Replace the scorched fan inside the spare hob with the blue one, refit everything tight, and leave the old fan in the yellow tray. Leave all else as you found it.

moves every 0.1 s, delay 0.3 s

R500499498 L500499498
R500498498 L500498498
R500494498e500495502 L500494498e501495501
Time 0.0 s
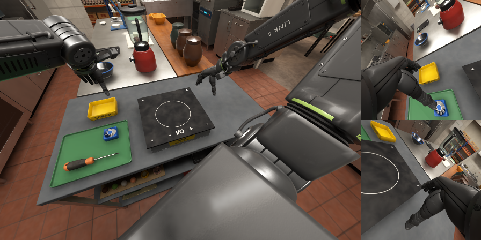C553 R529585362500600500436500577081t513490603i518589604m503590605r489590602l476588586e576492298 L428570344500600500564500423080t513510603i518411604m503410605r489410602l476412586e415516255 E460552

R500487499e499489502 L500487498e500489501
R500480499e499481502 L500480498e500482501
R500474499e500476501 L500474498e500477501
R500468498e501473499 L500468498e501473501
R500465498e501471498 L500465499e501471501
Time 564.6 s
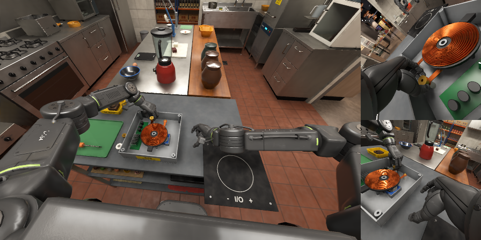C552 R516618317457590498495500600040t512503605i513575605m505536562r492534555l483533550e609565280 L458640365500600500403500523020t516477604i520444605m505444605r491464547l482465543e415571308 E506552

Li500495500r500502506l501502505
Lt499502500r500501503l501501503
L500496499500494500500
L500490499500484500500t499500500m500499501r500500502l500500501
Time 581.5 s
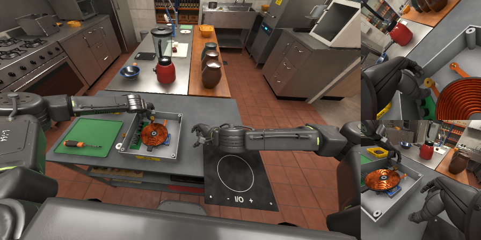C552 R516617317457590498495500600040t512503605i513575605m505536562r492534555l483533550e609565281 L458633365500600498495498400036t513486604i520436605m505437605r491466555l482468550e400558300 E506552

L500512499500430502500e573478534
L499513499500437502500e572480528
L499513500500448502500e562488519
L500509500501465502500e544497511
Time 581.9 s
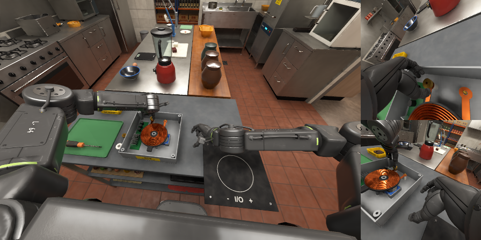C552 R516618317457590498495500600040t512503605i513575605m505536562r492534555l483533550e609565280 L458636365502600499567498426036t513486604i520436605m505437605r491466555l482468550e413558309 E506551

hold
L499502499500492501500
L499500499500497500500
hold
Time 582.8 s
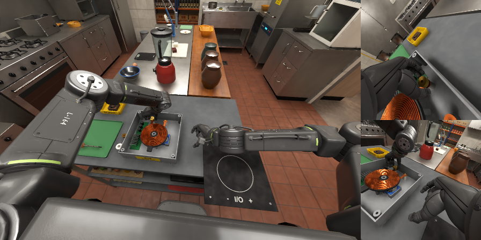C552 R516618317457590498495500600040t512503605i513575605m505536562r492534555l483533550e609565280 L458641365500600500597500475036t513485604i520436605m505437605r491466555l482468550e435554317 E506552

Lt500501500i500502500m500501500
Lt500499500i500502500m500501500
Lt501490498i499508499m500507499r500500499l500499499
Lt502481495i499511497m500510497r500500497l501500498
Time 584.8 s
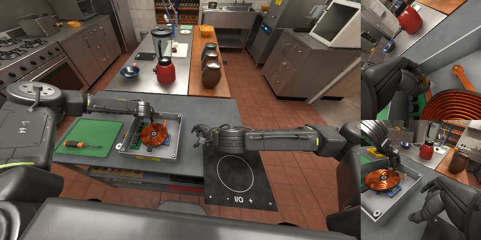C552 R516618317457590498495500600040t512503605i513575605m505536562r492534555l483533550e609565280 L458641365499600499505499400017t514476604i520448605m506446605r492465548l482466544e408555307 E506551

L499500500500542499500t498481493i498513496r500499499l500499499e500494501
L499500501501536499500e502499502
L500499501501535500500e497516496
L499499501501537500500
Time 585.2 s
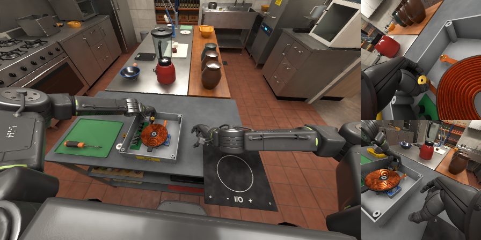C552 R516619317457590498495500600040t512503605i513575605m505536562r492534555l483533550e609565281 L458641365499600499451499413016t515475604i520446605m505446605r492465548l482466544e402556302 E506551

L499499500500542499500i498510497
L499499500499547498500
L499499500499550498500
L500499500500551497500
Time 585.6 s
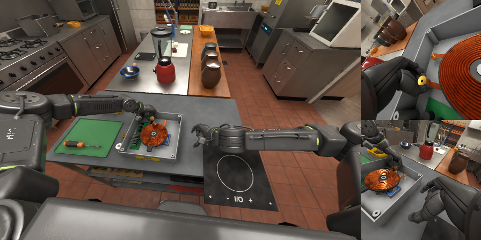C552 R516618318456590498495500600040t512503605i513575605m505536562r492534555l483533550e609565281 L458641365498600500421498439017t514476604i521447605m506446605r492464547l482465543e400558302 E506551

L500499500500548497500
L500499500500542498500e537510520
L500499500500533499500
L500499500500521499500
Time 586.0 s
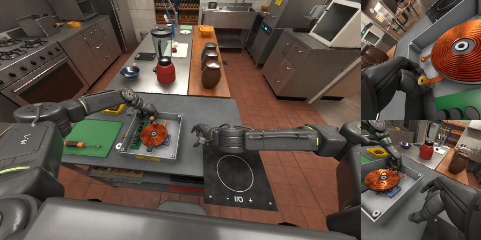C552 R516618318457590498495500600040t512503605i513575605m505536562r492534555l483533550e609565281 L458641365499600500401499488017t515476604i521447605m506446605r492464547l482465543e405568303 E506551

Lt498487496i498507498m499507498
Lt499497499i500502499m500502499
Lt500501500i500499500m500499500
Lt500502500i500499500m500499500
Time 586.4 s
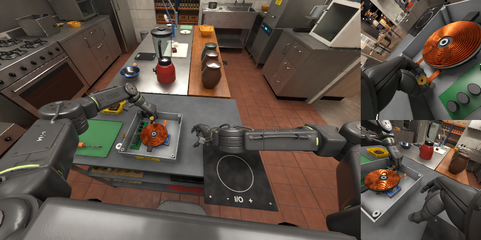C552 R516618317457590498495500600040t512503605i513575605m505536562r492534556l483533550e609565281 L458641365500600500403500523017t515476604i521447605m506446605r492464547l482465543e414571307 E506551

Lt500502500i500498500m500498500
Lt499502500i500498500m500498500
Lt499507500i500492500m500494500r500500501l500500501
Li499492500m500493500r500503503l500501504
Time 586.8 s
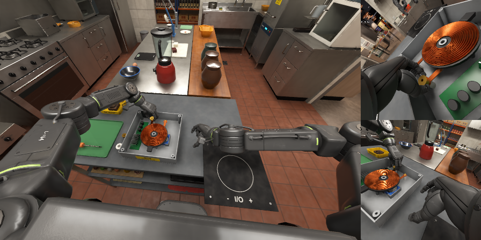C552 R516618317457590498495500600040t512503605i513575605m505536562r492534555l483533550e609565280 L458641365500600500403500525021t515478604i521444606m506444605r492464547l482465543e415571308 E506552

Lt498505501i499494500r500501505
Lr500501503
Lt499501500r500500502l501502503
Lr500499503l501501503
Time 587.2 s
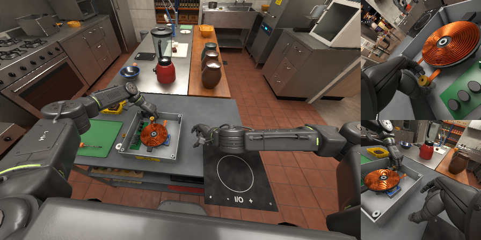C552 R516618317457590498495500600040t512503605i513575605m505536562r492534555l483533550e609565280 L458641365501600500403500524034t514484604i521437606m506438605r492466549l482466545e415571308 E506551

L500497499500497500500r500500503
L500492499500488500500
L500486499500474501500r500500502l500500501e473486488
L499483498500457501500e461478482
L499482498500446500500r500500501e459471479
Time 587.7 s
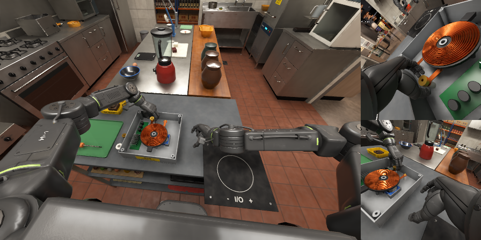C552 R516618317457590498495500600040t512503605i513575605m505536562r492534556l483533550e609565280 L458641365501600500403501524036t513485604i520436606m506436605r492466553l482467549e415571307 E506552

L500485497500443499500
L502488497501445498500
L502492498501448498500
L503495497500453498500e499467502
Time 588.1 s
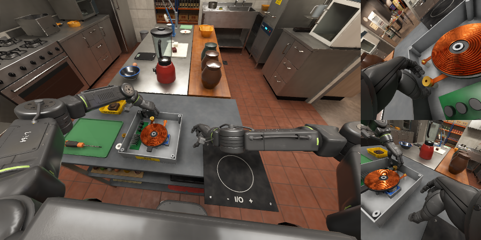C552 R516618317457590498495500600040t512503605i513575605m505536562r492534555l483533550e609565280 L458636366498600500401498485036t513485604i520436606m506436605r492466555l482467550e405565303 E506552

Re500501500 L504496497500457497500e498487499
L503497497500458498500e495508495
L501498499501451499500
L500498501502441500500
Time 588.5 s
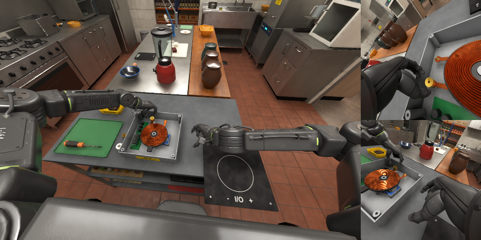C552 R516618317457590498495500600040t512503605i513575605m505536562r492534555l483533550e609565280 L457634366498600500426498433037t513485604i520436606m506436605r492466555l482467550e399553300 E506551

L500497503503433500500e519519513
L500497503503429500500e530513521
L501499501503428500500e540506527
L501504500502428501500e553496533
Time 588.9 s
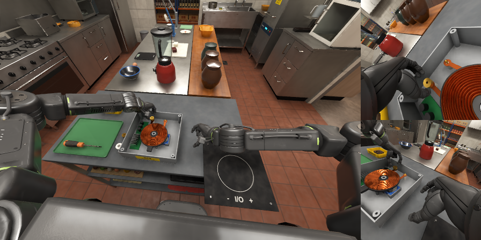C552 R516617317457590498495500600040t512503605i513575605m505536562r492534555l483533550e609565280 L458634364499600497469497405037t513485604i520436606m506436605r492466555l482467550e399556299 E506552

L501509498501429502500e564486535
L500512499500430502500e574477534
L500513499500439502500e570483527
L499513500501450502500e561490519
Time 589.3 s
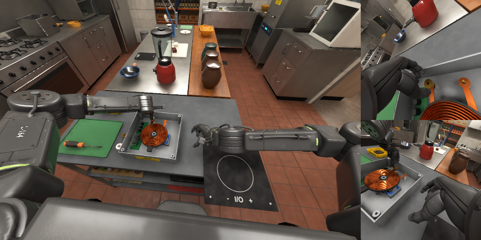C552 R516618317457590498495500600040t512503605i513575605m505536562r492534555l483533550e609565280 L458635365502600499545498411037t513485604i520436606m506436605r492466555l482467550e409560307 E506551

L500509500501467502500e541498510
Le524500505
L499501499500492501500
L499500499500497500500
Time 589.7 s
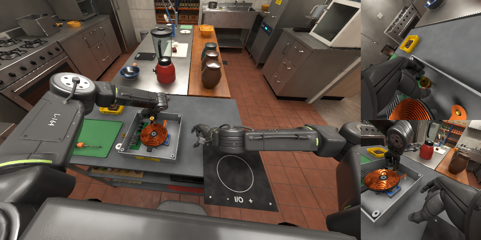C552 R516618317457590498495500600040t512503605i513575605m505536562r492534556l483533550e609565280 L458639365501600499591499459037t513485604i520436606m506436605r492466555l482467550e429554315 E506551

hold
L500499499
Lt500498500i500504500m500502500
Lt500492500i500509500m500508500
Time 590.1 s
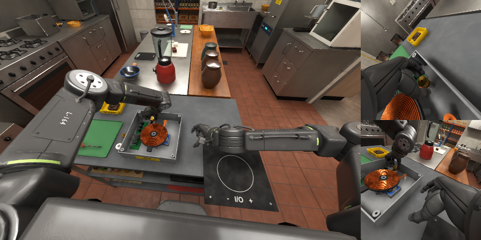C552 R516618317457590498495500600040t512503605i513575605m505536562r492534556l483533550e609565280 L458640365500600500597500475037t513485604i520436606m506436605r492466555l482467550e435554317 E506552

Lt500493500i500507500m500507500
Lt500493499i499504499m500503499
Lt499500500i500503500m500502500
Lt500497500i500504500m500505500
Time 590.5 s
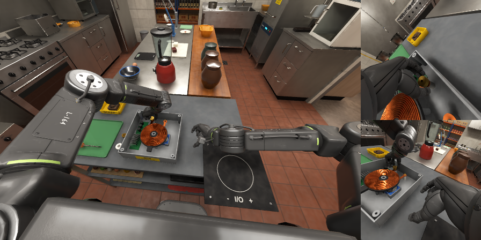C552 R516618317457590498495500600040t512503605i513575605m505536562r492534555l483533550e609565280 L458640365500600500597500475028t513481604i520441606m506440605r492466555l482467550e435554317 E506551

Lt500502500i500504500m500504500
Lt500499500i500502500m500501500
Lt501490498i499505498m499504498r500500499l500500499
Lt501481495i498509497m499508497r500500497l500500498
L500499499500501500500t502479493i498511496m499510496l501500498
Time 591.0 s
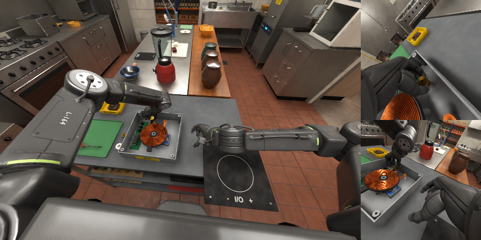C552 R516618317457590498495500600040t512503605i513575605m505536562r492534556l483533550e609565280 L458640365500600500597500475021t513479604i520446606m506445606r492466555l482467550e435554317 E506551

L500499499500507500500t501485495i499510497m500508497l501499498
L500499498500515500500t500487496r500500498l501499498
L499499498500526500500r500500498
L499499499500535500500i498509497r500500498l500500498e482488496
